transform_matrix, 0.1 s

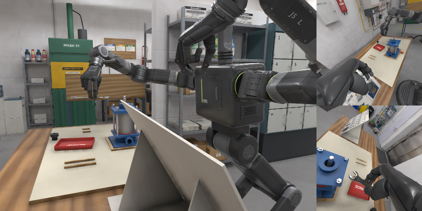R 563 -197 221, 6 -1 -100, 38 92 1, 10, tips 15 34 124, 24 58 125, 6 59 125, -10 43 55, -22 42 50. L 361 331 343, -22 -31 -93, -82 58 0, 14, tips 15 -32 125, 24 -62 125, 6 -61 125, -10 -40 66, -21 -39 59. Base. Camera 652 824 343, -36 -92 -16, -93 36 1
right matrix: -0.922 0.382 0.061 0.563 0.382 0.924 -0.013 -0.197 -0.061 0.012 -0.998 0.221; gripper: 0.010; thumb: 0.015 0.034 0.124; index: 0.024 0.058 0.125; middle: 0.006 0.059 0.125; ring: -0.010 0.043 0.055; little: -0.022 0.042 0.050
left matrix: -0.533 -0.818 -0.216 0.361 -0.758 0.575 -0.308 0.331 0.376 0.000 -0.926 0.343; gripper: 0.014; thumb: 0.015 -0.032 0.125; index: 0.024 -0.062 0.125; middle: 0.006 -0.061 0.125; ring: -0.010 -0.040 0.066; little: -0.021 -0.039 0.059
base: 0.000 0.000 0.000

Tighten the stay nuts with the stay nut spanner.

right matrix: -0.952 0.300 0.060 0.562 0.300 0.954 -0.008 -0.179 -0.060 0.011 -0.998 0.223; gripper: 0.000; thumb: 0.015 0.042 0.122; index: 0.023 0.054 0.124; middle: 0.006 0.054 0.123; ring: -0.010 0.043 0.056; little: -0.021 0.041 0.051
left matrix: -0.533 -0.818 -0.217 0.361 -0.757 0.576 -0.308 0.331 0.377 0.000 -0.926 0.343; gripper: 0.015; middle: 0.006 -0.062 0.125
